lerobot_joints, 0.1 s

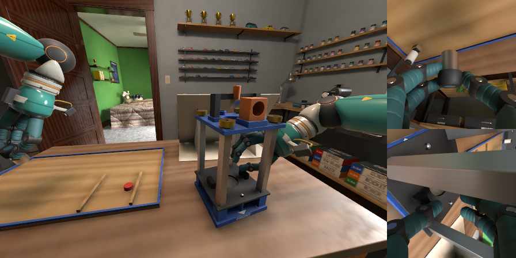R joints 72 33 -56 58 -59 71 97, 528 13 98, -23 78 -58, -17 56 81, 22, tips 0 -20 146, 12 19 146, -12 19 146. L joints 77 96 -79 102 -81 99 -68, 308 499 154, -45 17 -88, -4 -98 -17, 21, tips 0 19 144, 12 -19 146, -12 -18 146. Torso joints 469. Base. Head 19 17. Camera 195 31 285, 90 32 -30, 33 -94 0
{"right_j1.pos": 72.3, "right_j2.pos": 32.6, "right_j3.pos": -56.2, "right_j4.pos": 58.3, "right_j5.pos": -59.0, "right_j6.pos": 70.8, "right_j7.pos": 96.9, "right_grip.pos": 17, "right_thumb_x.pos": 0.0, "right_thumb_y.pos": -19.9, "right_thumb_z.pos": 145.7, "right_index_x.pos": 11.5, "right_index_y.pos": 18.9, "right_index_z.pos": 146.5, "right_middle_x.pos": -11.5, "right_middle_y.pos": 18.9, "right_middle_z.pos": 146.5, "left_j1.pos": 76.6, "left_j2.pos": 96.4, "left_j3.pos": -79.5, "left_j4.pos": 102.2, "left_j5.pos": -80.6, "left_j6.pos": 99.3, "left_j7.pos": -67.5, "left_grip.pos": 16, "left_thumb_x.pos": 0.0, "left_thumb_y.pos": 19.0, "left_thumb_z.pos": 144.2, "left_index_x.pos": 11.5, "left_index_y.pos": -19.1, "left_index_z.pos": 145.9, "left_middle_x.pos": -11.5, "left_middle_y.pos": -18.4, "left_middle_z.pos": 146.2, "t1.pos": 469.4, "forward.pos": 0.0, "left.pos": 0.0, "turn_left.pos": 0.0, "pan.pos": 19.4, "tilt.pos": 17.2}

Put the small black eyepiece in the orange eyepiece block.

{"right_j1.pos": 72.3, "right_j2.pos": 32.7, "right_j3.pos": -56.2, "right_j4.pos": 58.5, "right_j5.pos": -59.0, "right_j6.pos": 70.7, "right_j7.pos": 97.0, "right_grip.pos": 20, "right_thumb_x.pos": 0.0, "right_thumb_y.pos": -22.5, "right_thumb_z.pos": 146.3, "right_index_x.pos": 11.5, "right_index_y.pos": 18.8, "right_index_z.pos": 146.2, "right_middle_x.pos": -11.5, "right_middle_y.pos": 18.8, "right_middle_z.pos": 146.2, "left_j1.pos": 83.1, "left_j2.pos": 97.0, "left_j3.pos": -80.1, "left_j4.pos": 111.9, "left_j5.pos": -79.3, "left_j6.pos": 97.4, "left_j7.pos": -53.1, "left_grip.pos": 5, "left_thumb_x.pos": 0.0, "left_thumb_y.pos": -7.8, "left_thumb_z.pos": 130.7, "left_index_x.pos": 11.5, "left_index_y.pos": 1.3, "left_index_z.pos": 137.7, "left_middle_x.pos": -11.5, "left_middle_y.pos": 4.4, "left_middle_z.pos": 136.7, "t1.pos": 469.0, "forward.pos": 0.0, "left.pos": 0.1, "turn_left.pos": 0.0, "pan.pos": 19.4, "tilt.pos": 17.2}
